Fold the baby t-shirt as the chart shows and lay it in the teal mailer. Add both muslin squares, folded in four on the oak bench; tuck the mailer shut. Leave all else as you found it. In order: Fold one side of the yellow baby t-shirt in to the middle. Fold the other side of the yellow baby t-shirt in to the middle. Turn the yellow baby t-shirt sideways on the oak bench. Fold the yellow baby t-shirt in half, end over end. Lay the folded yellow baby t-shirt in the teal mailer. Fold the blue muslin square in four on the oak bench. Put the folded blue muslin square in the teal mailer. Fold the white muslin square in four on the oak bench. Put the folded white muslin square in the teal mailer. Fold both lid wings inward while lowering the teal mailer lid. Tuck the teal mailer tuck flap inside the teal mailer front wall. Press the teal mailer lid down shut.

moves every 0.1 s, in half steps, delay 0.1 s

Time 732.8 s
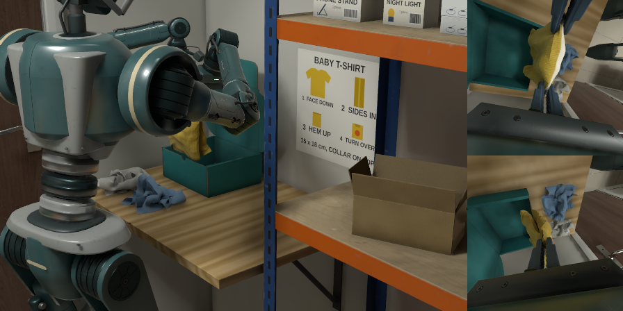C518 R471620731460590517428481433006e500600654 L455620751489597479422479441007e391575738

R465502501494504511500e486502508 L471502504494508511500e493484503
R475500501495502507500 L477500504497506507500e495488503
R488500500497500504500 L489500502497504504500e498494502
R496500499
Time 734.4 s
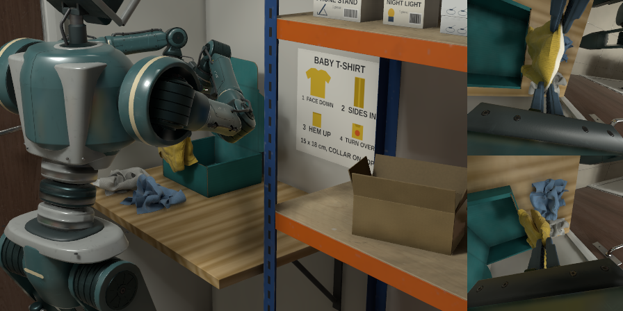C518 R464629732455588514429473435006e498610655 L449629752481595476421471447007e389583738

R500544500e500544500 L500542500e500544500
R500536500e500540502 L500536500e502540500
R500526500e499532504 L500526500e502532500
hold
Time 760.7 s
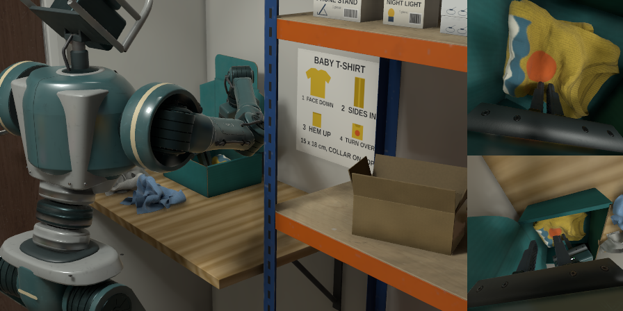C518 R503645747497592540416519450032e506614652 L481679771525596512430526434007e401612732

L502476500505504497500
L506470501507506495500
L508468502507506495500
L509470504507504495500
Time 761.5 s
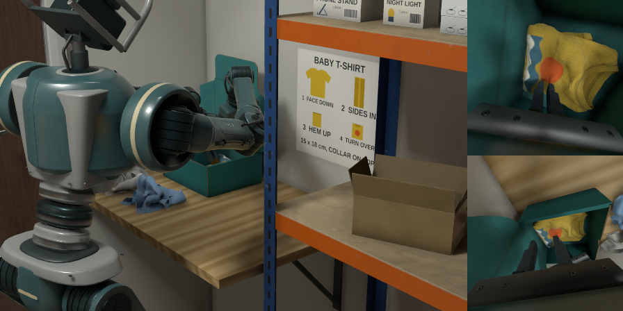C518 R503645747497592540416519450032e506614652 L487668772532593520428537442008e400609734

L529498510511504496500
L525510507511506498500
L517524505508504500500
L511532504506504499500
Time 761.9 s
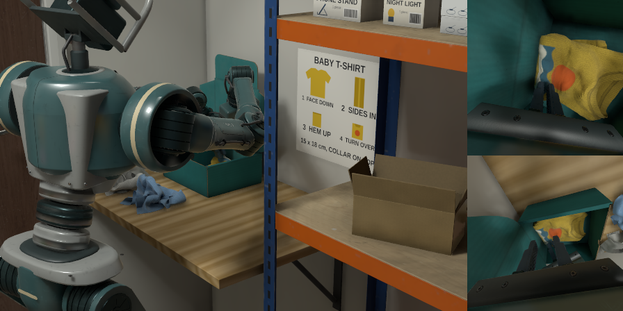C518 R503645747497592540416519450032e506614652 L493669774535590525427543447008e405610731

L506534501504502501500
L502532502502500500500
L502526502
L500518500
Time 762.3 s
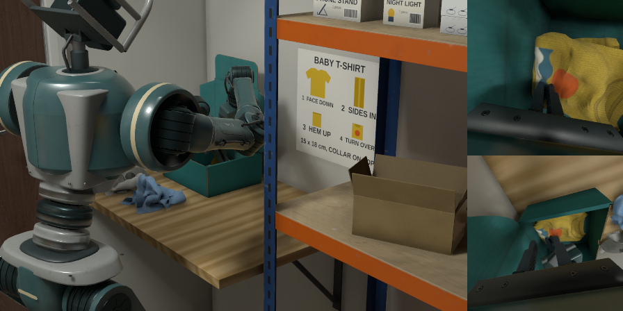C518 R503645747497592540416519450032e506614652 L494676774536589527427545449008e407613729

L498494498
L496468499500500502500
L492444498497500504500
L487432493495500507500e489458516
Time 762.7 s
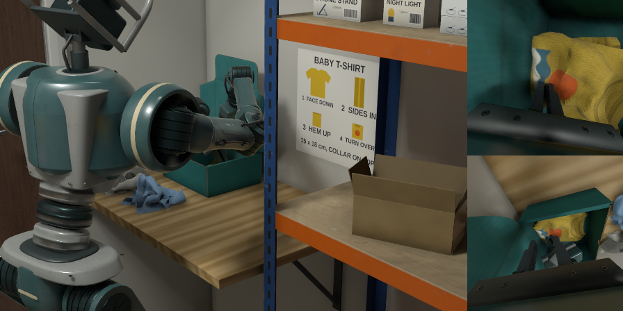C518 R503645747497592540416519450032e506614652 L493673774535590527426544449008e405610731

L482430490490500510500
L476432487485500513500
L469434484483500515500
L463436483483502515500
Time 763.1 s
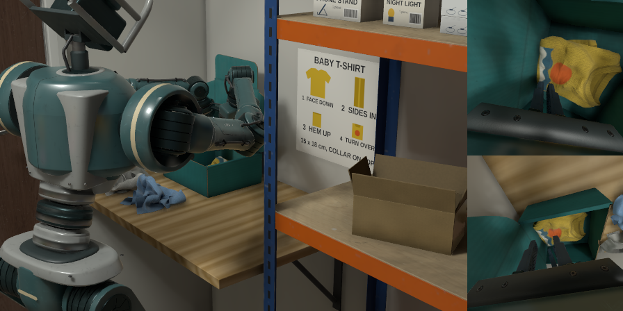C518 R503645747497592540416519450032e506614652 L489657772527594519423533445008e404601733

L457438479483502515500
L456440477483500513500
L459452480488500512500
L468466486490500510500
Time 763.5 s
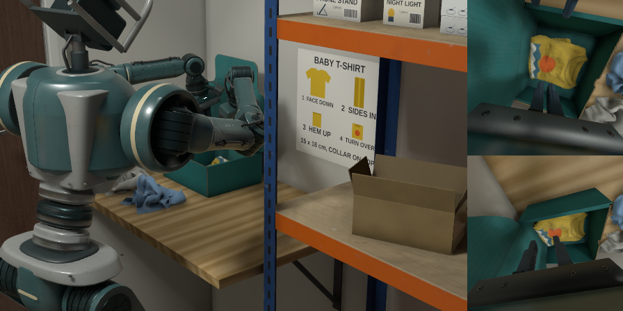C518 R503645747497592540416519450032e506614652 L479644767517598507420518443008e400595735

L483482493
L494494497498500502500
hold
hold
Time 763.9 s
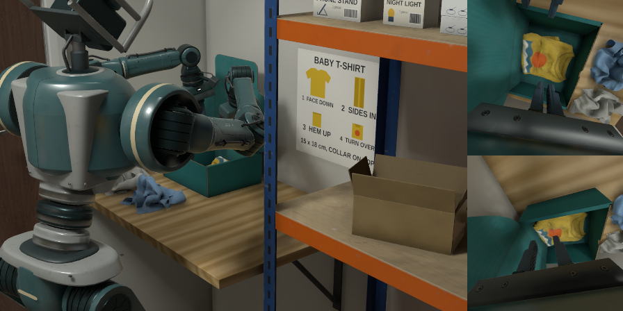C518 R503645747497592540416519450032e506614652 L476641766514599504419513442008e399594736

L512516502502500498500
L524532503505500495500
L532548502505500493500e515514495
L536558505507500493500e520522490
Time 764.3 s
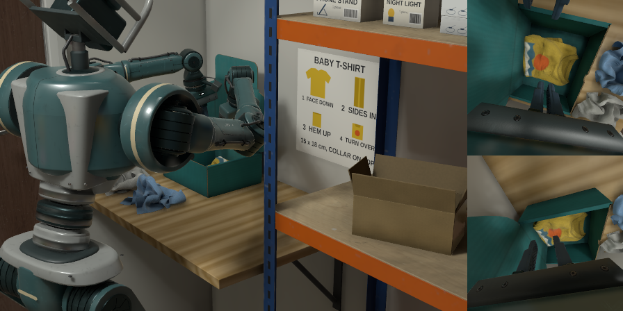C518 R503645747497592540416519450032e506614652 L480647766517598507420517443008e401596735

L536564505510500492500e518532489
L530568504510500492500e512532492
L522570502505498493500
L516566501503498496500
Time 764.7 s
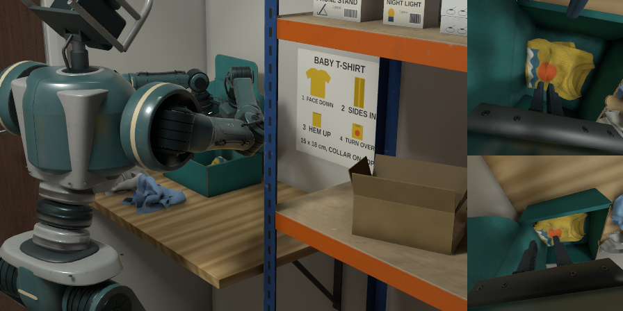C518 R503645747497592540416519450032e506614652 L487663767522597512422525443008e405603733

L512568500
L508570500
L504560499
L502544500
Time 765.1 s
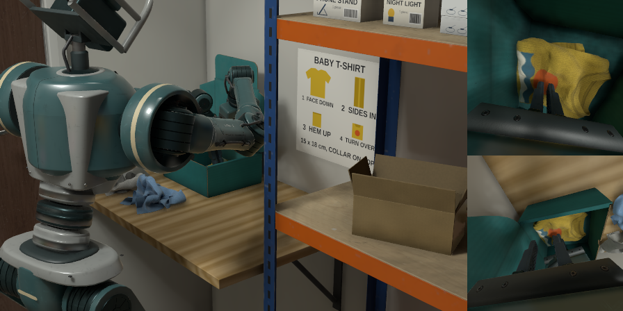C518 R503645747497592540416519450032e506614652 L489676767522597513422525443008e409611729

L502524500
hold
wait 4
L500502498
L498504498500500498500
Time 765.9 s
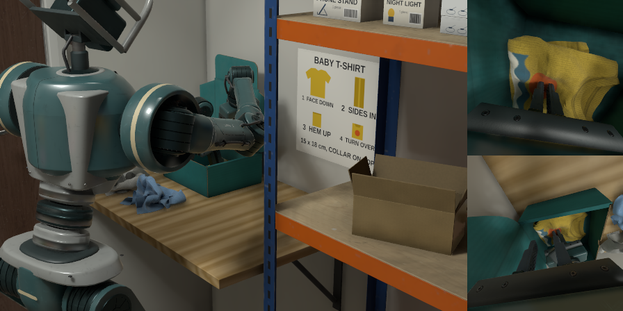C518 R503645747497592540416519450032e506614652 L489679767522597513422526444008e410612728

hold
hold
L498500498
L495502495
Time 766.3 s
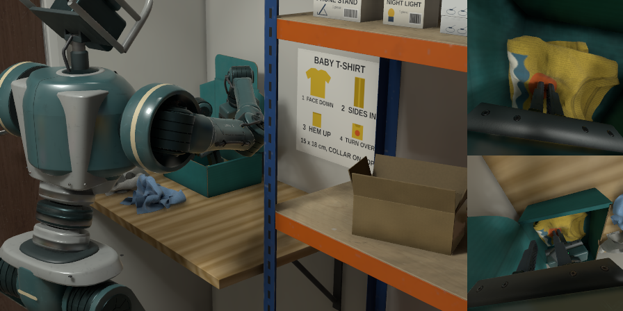C518 R503645747497592540416519450032e506614652 L489679766523596513422526444008e409612729

L493504495
L491504494
L491502494
L493504495
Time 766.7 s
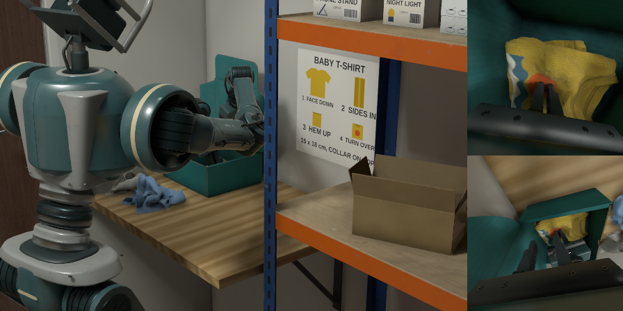C518 R503645747497592540416519450032e506614652 L487679765523596513422527444007e406613730

L493504495
L493504495
L494504497
hold
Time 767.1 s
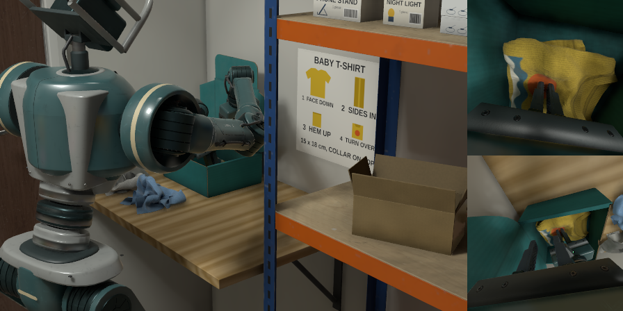C518 R503645747497592540416519450032e506614652 L486679764523596513422527444007e404613731

hold
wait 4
L500490500500500500500
L500480500502500498500
L500470502505500497500
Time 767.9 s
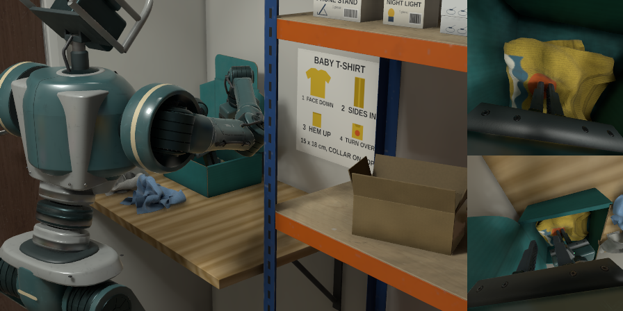C518 R503645747497592540416519450032e506614652 L486677764524596514422528444008e403612732

L502466502505500495500
L507466505505500493500
L513472509507500493500
L522478512510500492500
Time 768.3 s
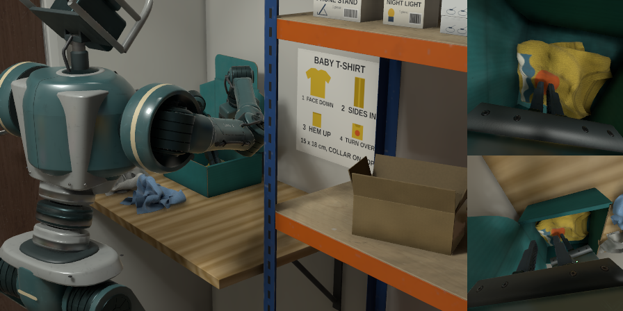C518 R503645747497592540416519450032e506614652 L487671765528594518423533445008e400610733

L530482516512500492500
L531490518512500492500
L531498518510500492500
L526514515507500493500
